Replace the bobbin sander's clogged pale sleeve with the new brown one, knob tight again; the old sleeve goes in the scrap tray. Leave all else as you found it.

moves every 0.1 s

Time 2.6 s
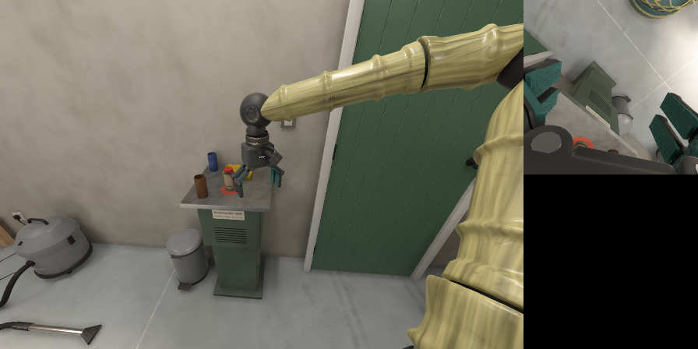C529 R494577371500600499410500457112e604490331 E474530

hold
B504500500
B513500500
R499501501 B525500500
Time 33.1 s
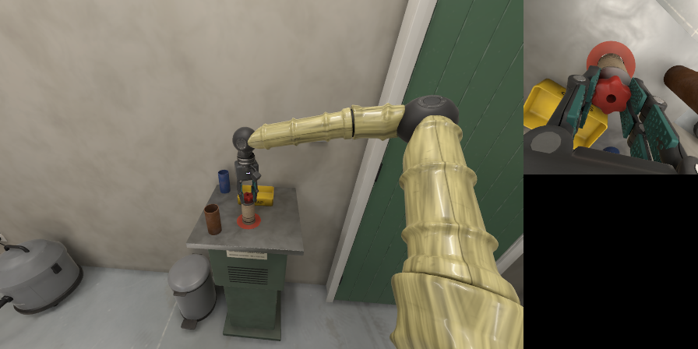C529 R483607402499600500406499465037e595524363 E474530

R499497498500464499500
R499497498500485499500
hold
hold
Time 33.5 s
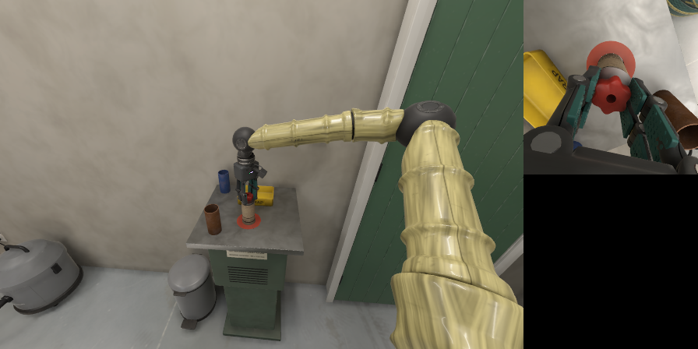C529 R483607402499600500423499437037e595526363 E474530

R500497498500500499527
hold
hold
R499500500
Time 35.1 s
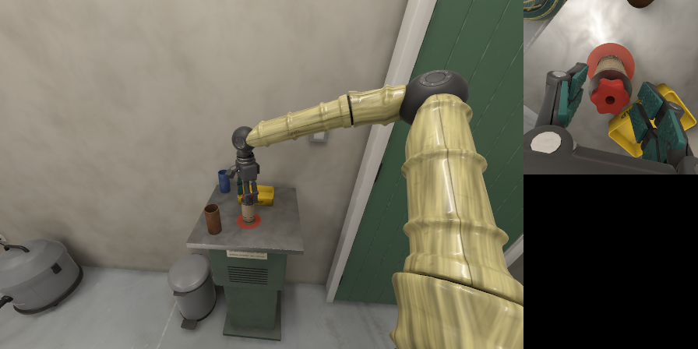C529 R483606402500600499465501594064e588510358 E474530

R500500500500554500500
R500499499500553500500
R499499499500554500500
R499500499500553500500e482475487
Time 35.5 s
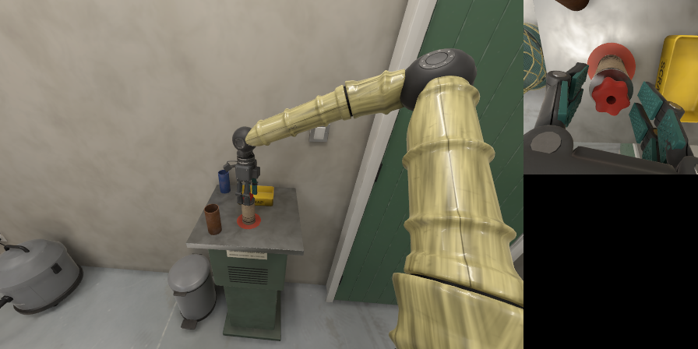C529 R483607402500600499543501590064e582501353 E474530

R500500500500554500500
R500499500500553499500
R500499499500554499500
R499500500501554500500
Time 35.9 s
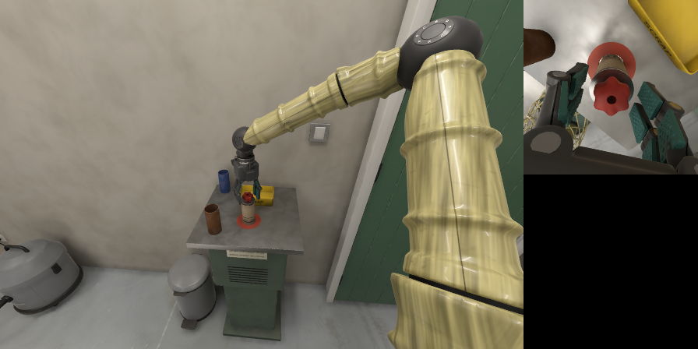C529 R483607402500600499595500532064e573490348 E474530

R499500500501554500500e470474482
R500499499500553500500
R500499499500554500500
R500500499500554499500e462477481
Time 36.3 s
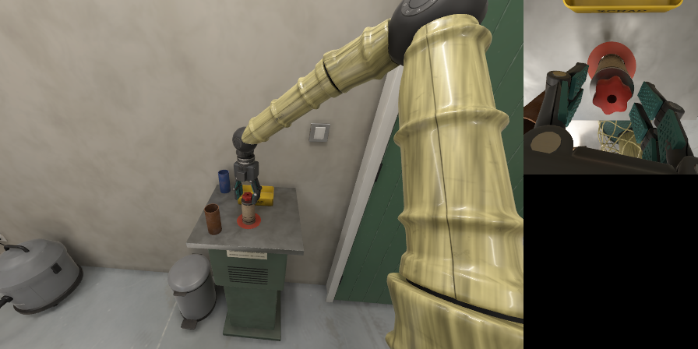C529 R483607402499600500588500453064e561480340 E474530

R500500500500553499500
R499500500500553500500e459481480
R499500499500553500500
R500499500500535500500
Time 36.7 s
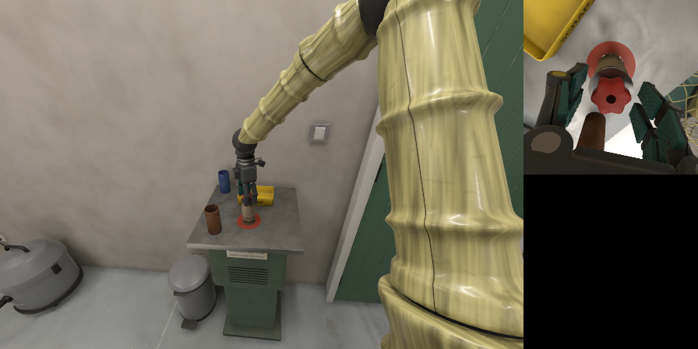C529 R483607402500600499528499404064e543472332 E474530

R500499500500514500500
hold
hold
R499500499500499500460
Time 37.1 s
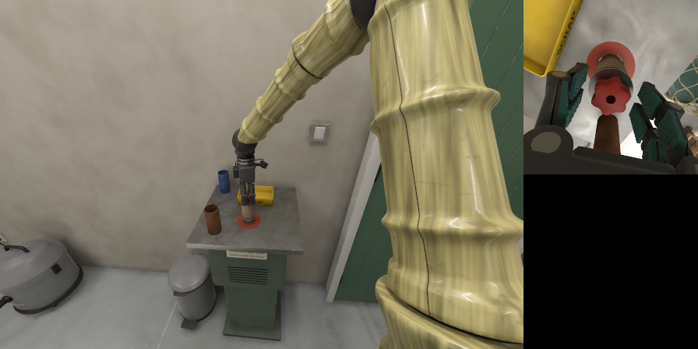C529 R483607402500600499515499401064e541471330 E474530

R499500499500499500460
R500500500500500500460
R500500500500500500461
R500500499500499499500
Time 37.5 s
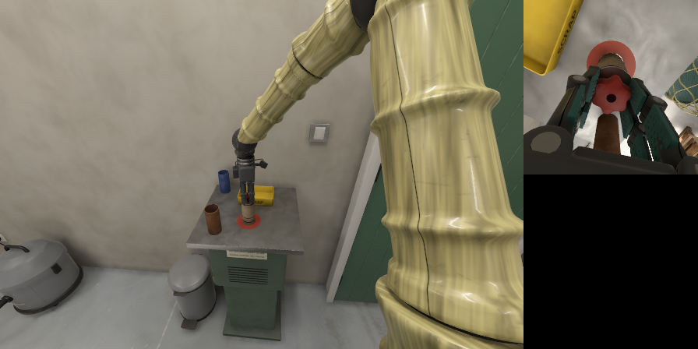C529 R483607402500600500516500401037e541471330 E474530

R500500499500482500500
R500500499500461500500
R501499500500450500500
R500499500500447500500e539518519
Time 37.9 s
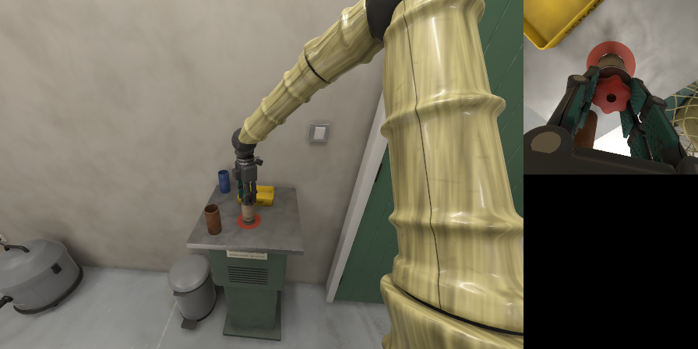C529 R483607402500600500559500419037e551475335 E474530

R500499500500446500500
R500499501500446500500
R499499501499447500500e533523519
R499499501499446500500
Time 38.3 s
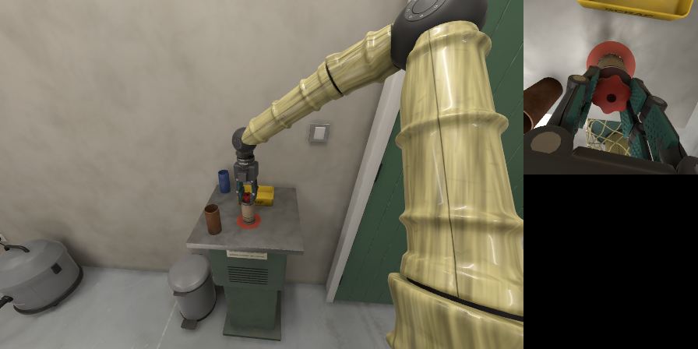C529 R483607402500600500599500485037e566484343 E474530

R499498501500446500500
R498498501500447500500
R498498501500446500500e523525515
R498498501500446501500
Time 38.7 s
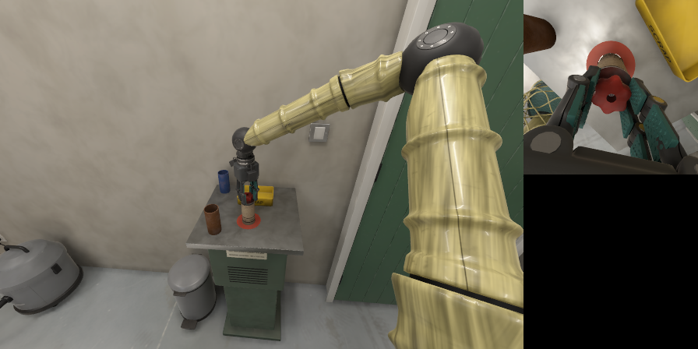C529 R483607402500600500580500561037e578495350 E474530

R497498501500447500500
R497498501500446500500
R497497501499446501500
R497497500499447500500e512520509
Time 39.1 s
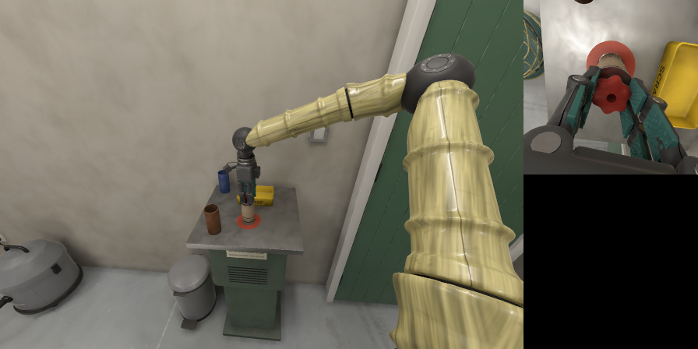C529 R484607402500600500512500599037e586505355 E474530

R497497500499447500500
R496497499499446500500
R497497499499446500500
R497496498499446500500
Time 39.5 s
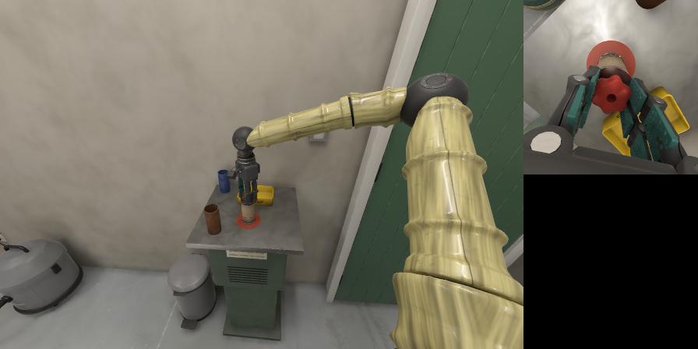C529 R484606402500600500439500579037e590513358 E474530

R497496498499446500500
R497496498499447500500
R497496498499446500500
R498496497499446500500
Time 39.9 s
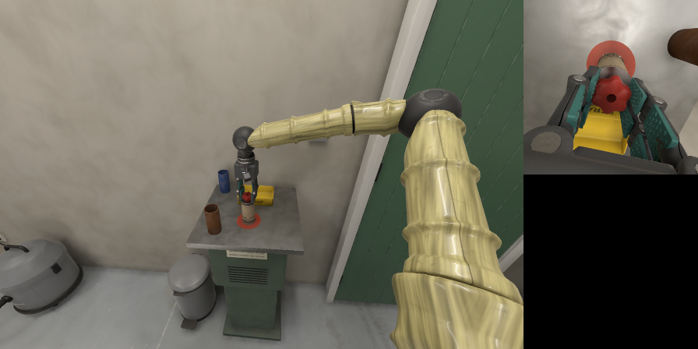C529 R484606402500600500401500511037e594521361 E474530

R498495497499446500500
R499495497500448500500
R499495497500465499500
R499496498500485499500
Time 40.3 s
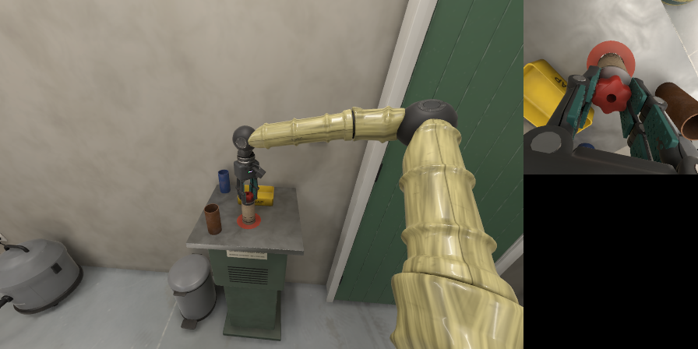C529 R483606402500600500416500445037e595526363 E474530

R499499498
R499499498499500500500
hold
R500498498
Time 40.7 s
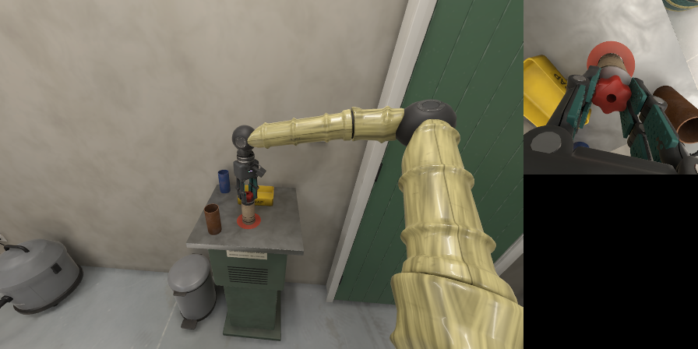C529 R483605402500600500418500443037e595526363 E474530

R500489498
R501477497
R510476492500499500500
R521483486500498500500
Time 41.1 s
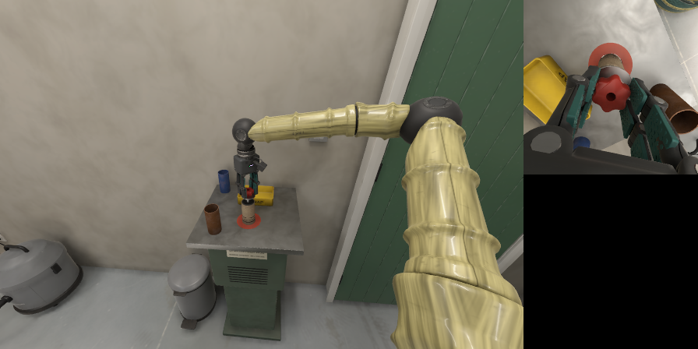C529 R485599401500600499418500442038e598524361 E474530

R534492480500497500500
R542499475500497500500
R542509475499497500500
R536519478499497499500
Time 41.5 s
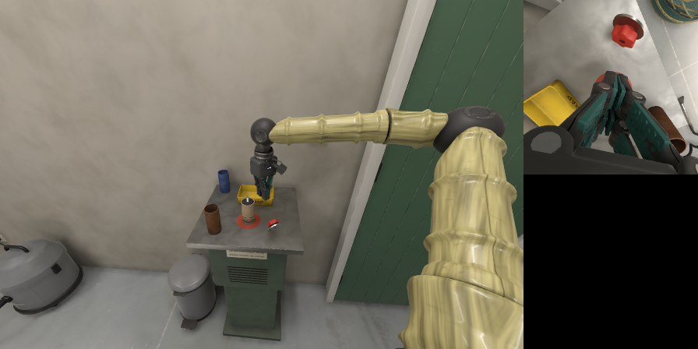C529 R501598392499600500421499439000e615529353 E474530

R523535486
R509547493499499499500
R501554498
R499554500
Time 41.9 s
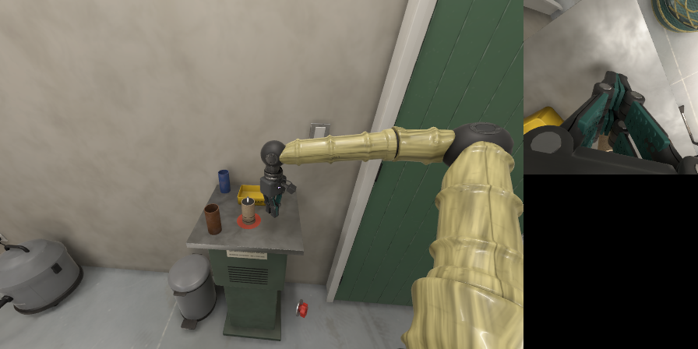C529 R507617388500600499422499437000e620537353 E474530

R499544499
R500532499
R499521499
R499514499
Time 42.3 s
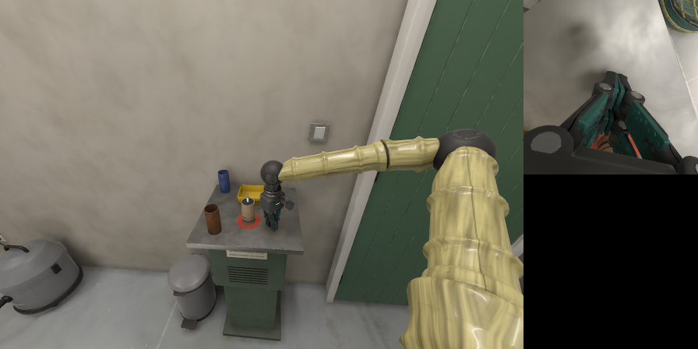C529 R507632387500600499422499437000e618541356 E474530

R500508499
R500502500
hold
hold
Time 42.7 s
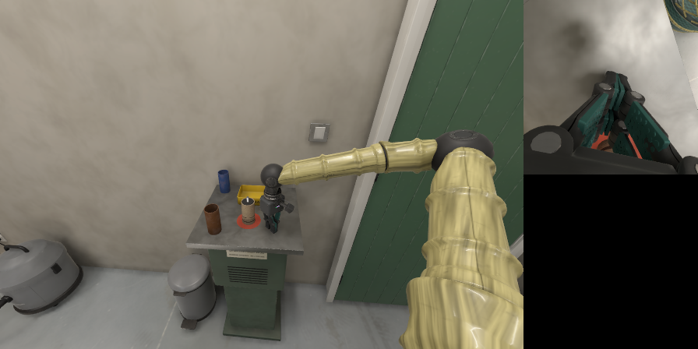C529 R507634387500600499422499437000e618542356 E474530

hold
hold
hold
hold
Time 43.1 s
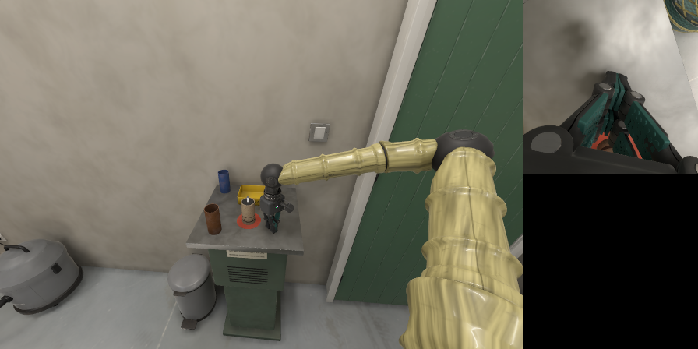C529 R507634387500600499422499437000e618542356 E474530

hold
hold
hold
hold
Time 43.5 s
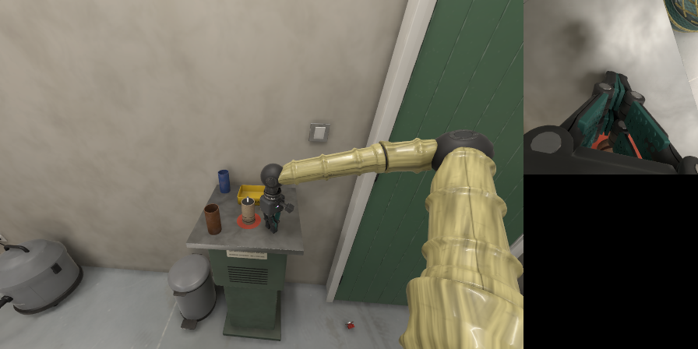C529 R507634387500600499422499437000e618542356 E474530

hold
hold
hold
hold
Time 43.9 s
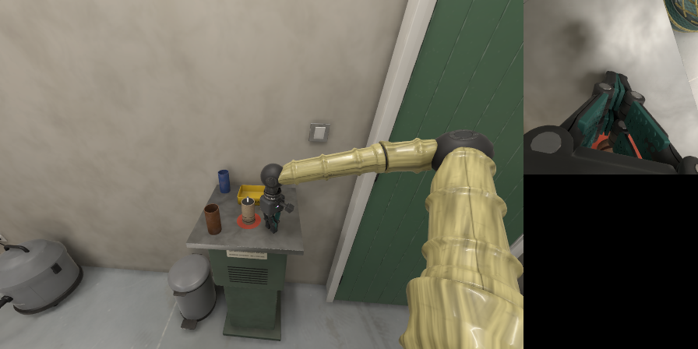C529 R507634387500600499422499437000e618542356 E474530

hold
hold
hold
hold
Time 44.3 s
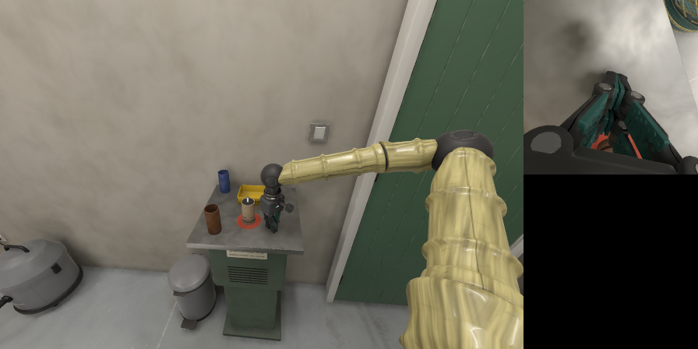C529 R507634387500600499422499437000e618542356 E474530

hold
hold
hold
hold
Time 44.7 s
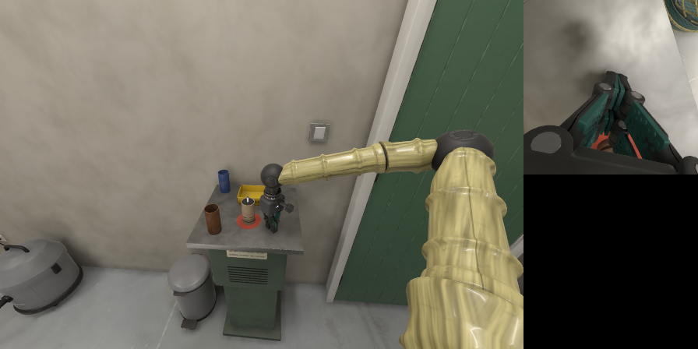C529 R507634387500600499422499437000e618542356 E474530

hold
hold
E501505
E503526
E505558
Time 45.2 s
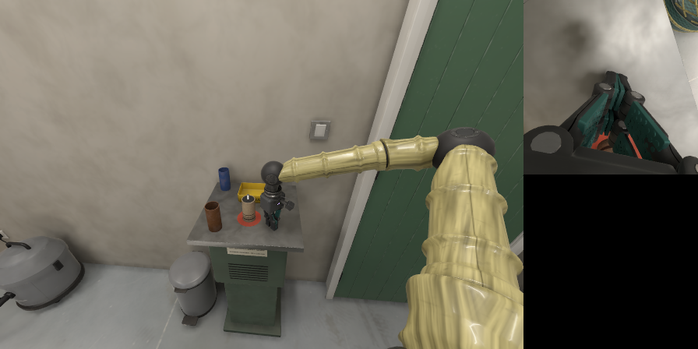C531 R508633388500600499422499437000e619541356 E474531

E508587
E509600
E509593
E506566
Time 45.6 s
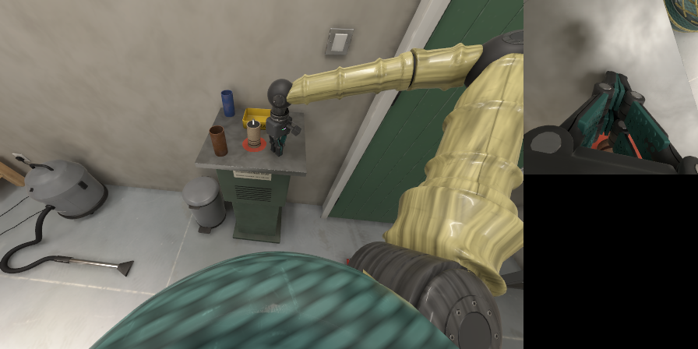C553 R513625393500600499420499440000e623533358 E476553

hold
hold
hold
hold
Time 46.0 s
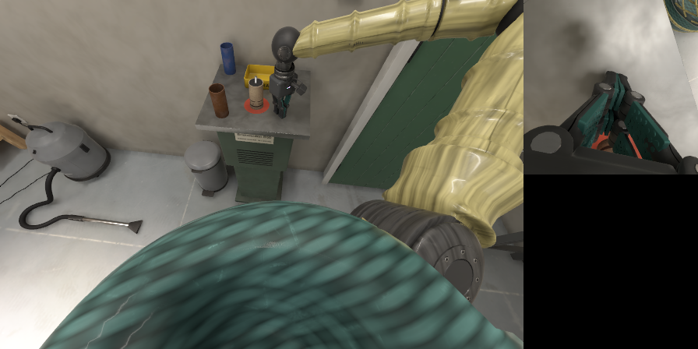C560 R515623395500600499419499441000e624531359 E477560

hold
hold
R501484497501500500540
R502468493501500500540
R504456487500501500540
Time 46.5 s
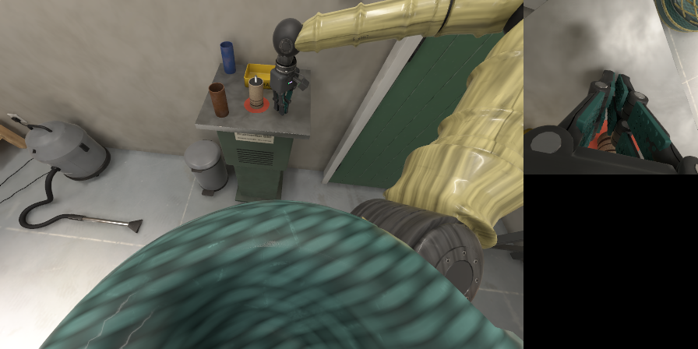C560 R515617394500600500419500441014e626529356 E477560

R506453480499502499540
R510455472496504497540
R513460463493506495540
R516468456491508495540
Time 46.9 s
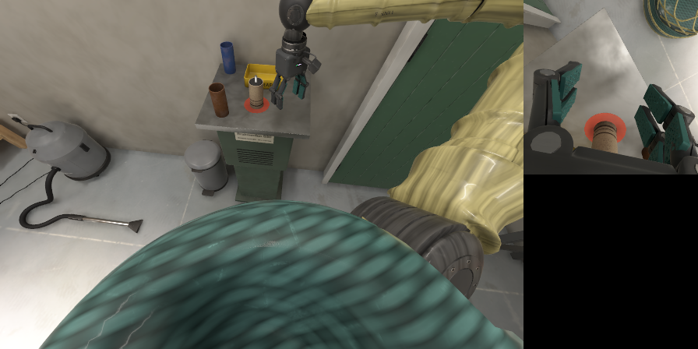C560 R519598383503600495416500446091e632525350 E477560

R517473453490509495521
R518476451490509494500
R517477453490508494500
R514481461489507495500
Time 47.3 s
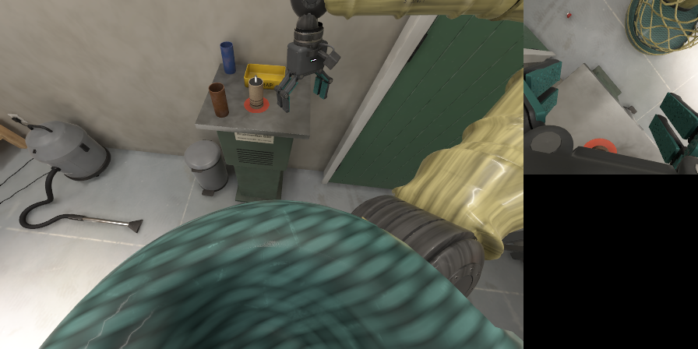C560 R527587363508598482410500457112e638525342 E477560

R510486472490505495500
R505493486493502497500
R501498495496501498500
hold
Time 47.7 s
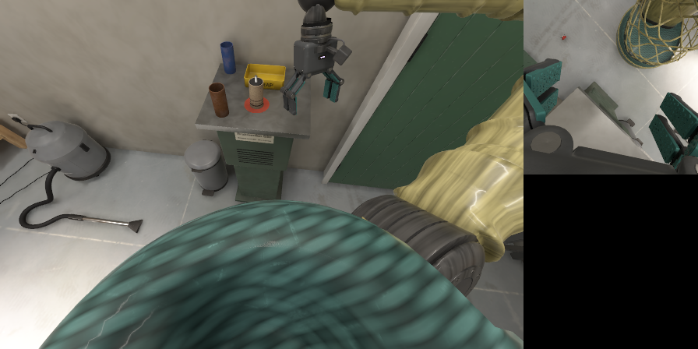C560 R530583355511596473408499461112e640525341 E477560

hold
R511503500501506500500
R525505500503511501500
R540507500503513502500
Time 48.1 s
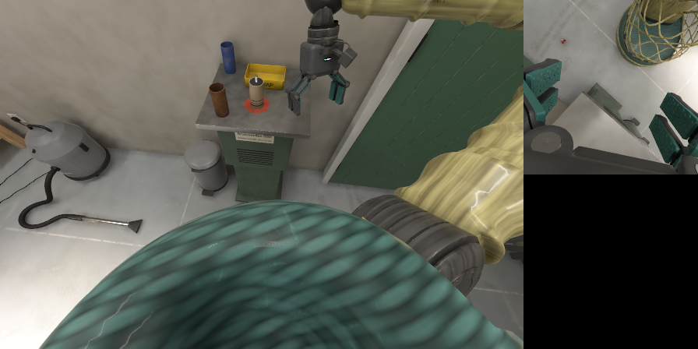C560 R535584355509596473405500469112e646531337 E477560

R548508501503513501500
R549509502503512500500
R547509502503512500500
R538508501503510499500
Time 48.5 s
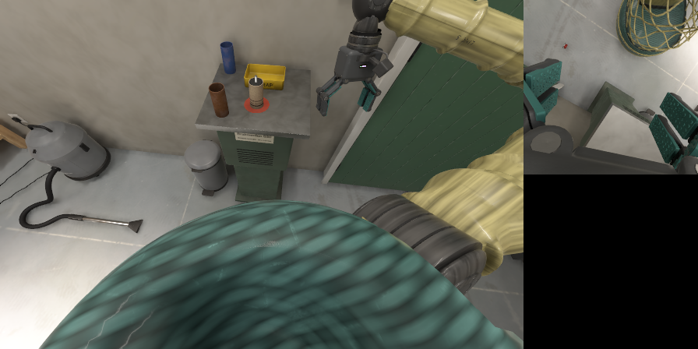C560 R556588356501597476401498487112e661560321 E477560

R526505500502507499500
R517503500501504498500e507520487
R515502500501504498500e505515488
R515502500501504499500
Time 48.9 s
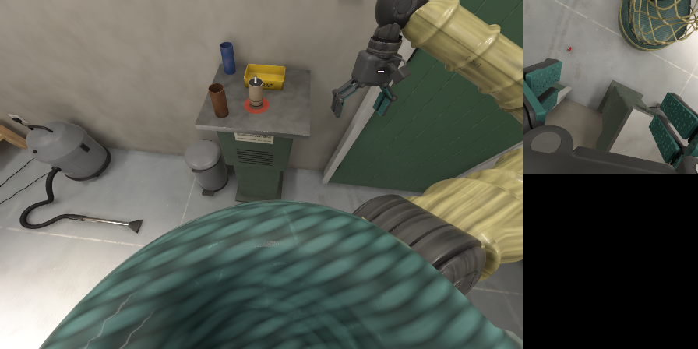C560 R565590356500598479400499496112e664573314 E477560

R515502500501504499500e505516487
R516503501501504499500e506509485
R517504501501504499500e507504482
R517503500501504500500e507503480
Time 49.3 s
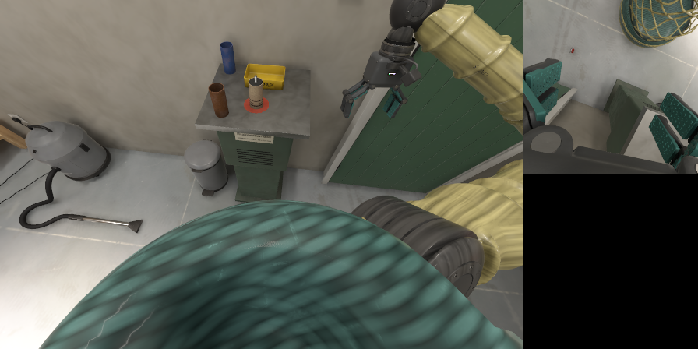C560 R572592356499598480400500502112e667578307 E477560

R517502500502504500500e507502479
R518503500502504499500e506505481
R518503500501505499500e506504481
R522505501501506499500e507505477
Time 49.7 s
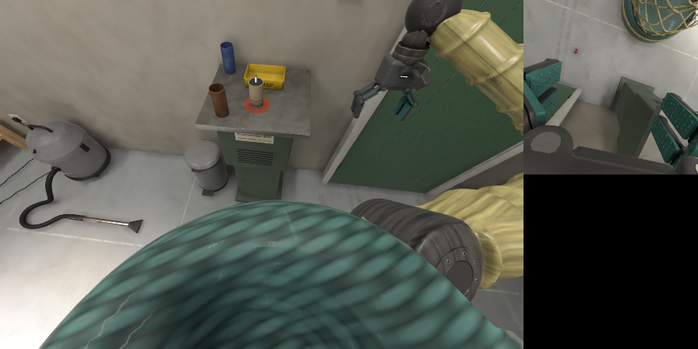C560 R581593357498598482400500509112e670580298 E477560

R535510501502509499500e509510463
R546516500503512499500e509517452
R550521499504513499500e507521448
R548526499504513499500
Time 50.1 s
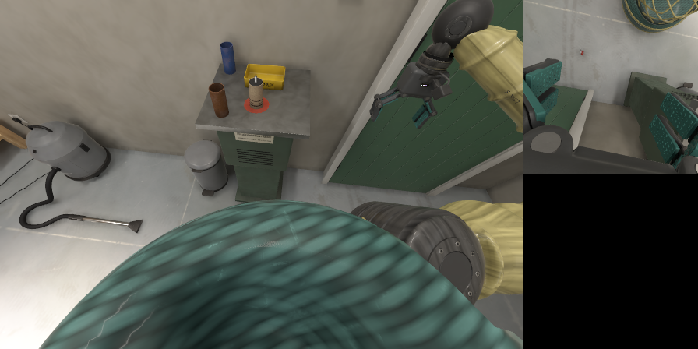C560 R598599357496599486403500525112e673586280 E477560

R545530499504514498500
R542535499503514498500
R537539498503513498500
R533543497504513498500
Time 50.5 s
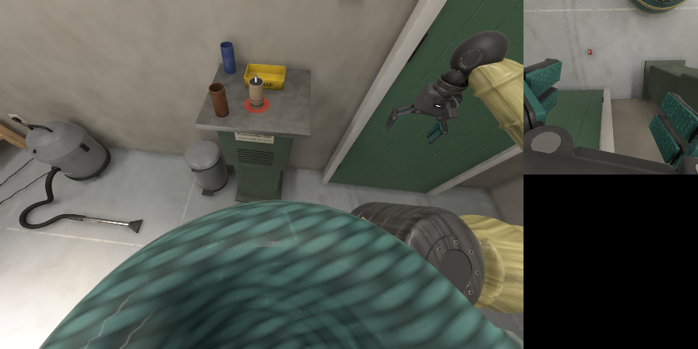C560 R617614356496600491410500544112e673594261 E477560

R528546497504514497500
R523550496504514497500
R518552496503513497500
R514553495503513497500
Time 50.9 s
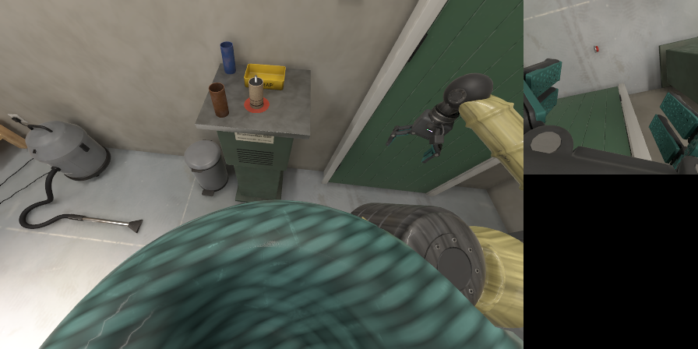C560 R628635355498600496421501561112e671599246 E477560

R509554495504513497500
R507555495504514498500e492515479
R505555495503514498500e492517483
R504555495503513497500e493514487
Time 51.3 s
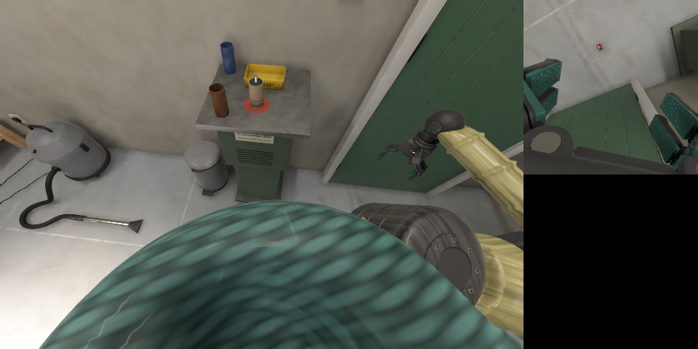C560 R632659353501600500435501576112e668605238 E477560

R503555495503513497500e494513489
R503555495503513497500e493515491
R503554495503513497500e492518493
R503555495503514497500e491520495
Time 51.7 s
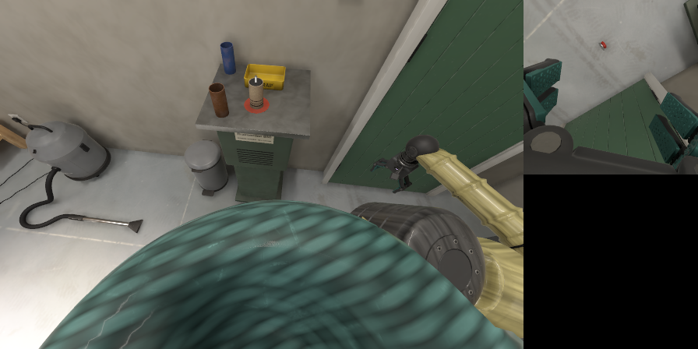C560 R635682350506600502451501587112e665611235 E477560

R504555494502514497500e491521496
R503555495502513497500e499506505
R503555495502513496500e502501509
R504554495502513496500e496513507
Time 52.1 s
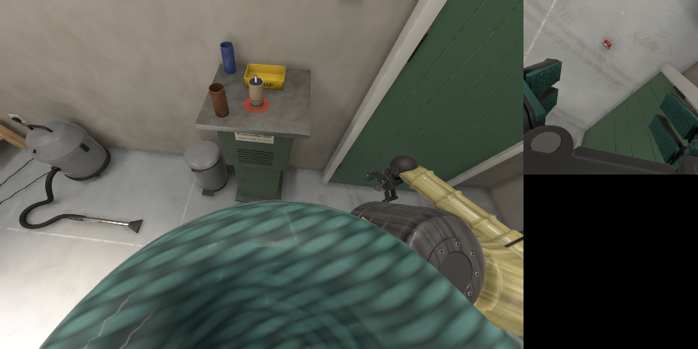C560 R637706348512599502470501596112e664615236 E477560

R504554495502513497500e493519507
R503554495501514497500e498511515
R503555495501514497500e495516515
R504553495501513496500e488527508
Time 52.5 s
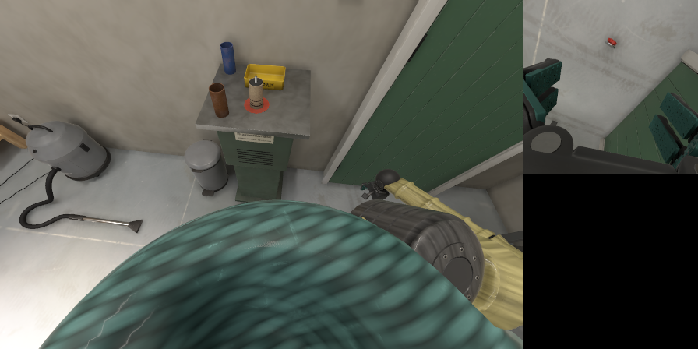C560 R639730345517598500491501600112e662622241 E477560

R504549494501513496500e492521513
R503541496501513497500e495515516
R502527498500513497500
R500514498500512497500
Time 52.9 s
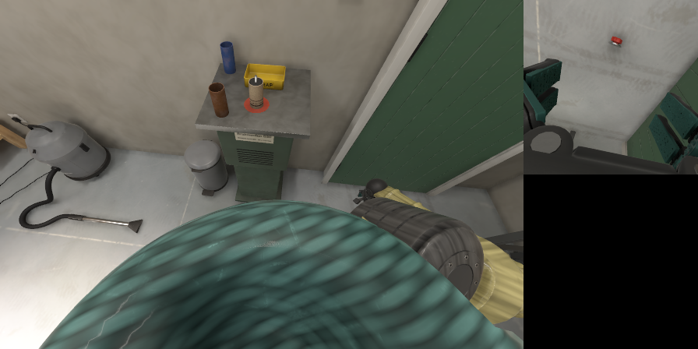C560 R641747343522597497511501599112e658630246 E477560

hold
hold
R500499500500500500500
hold
hold
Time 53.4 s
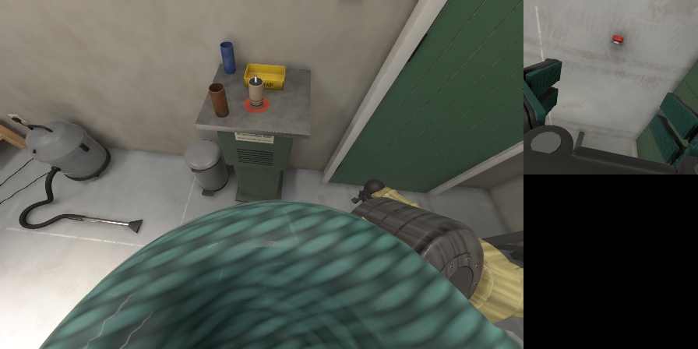C560 R641749343524597495517501599112e657632246 E477560

hold
R500501500
R500505500e499505500
R500509500e499510499
R499513500e500515499
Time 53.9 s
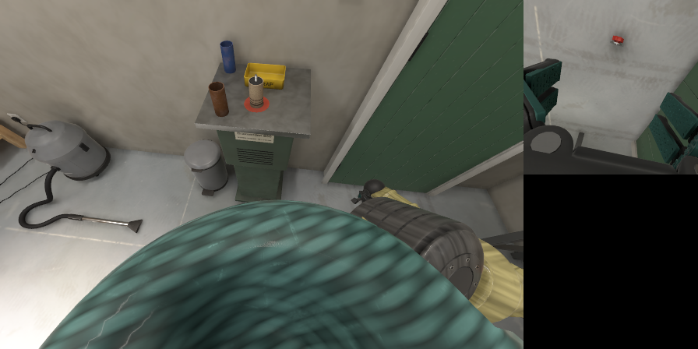C560 R641749343524597495517501599112e657633246 E477560

R500516500e501518500
R500521500e500521500
R500525500e499522501
R499525500e499522502
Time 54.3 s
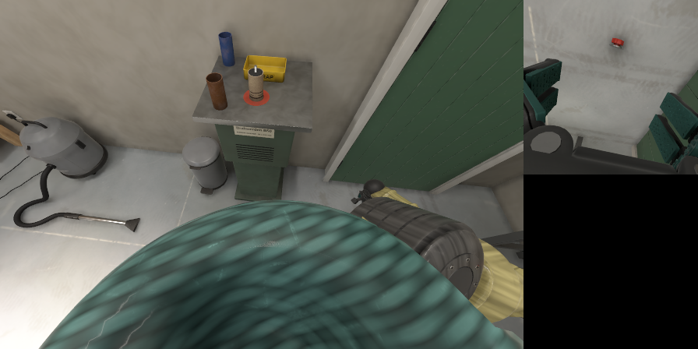C560 R641750343524597495516501599112e657633246 E477560

R500521500e500521500
R500520500e500521500
R500521500e500521500
R500519500e500520500
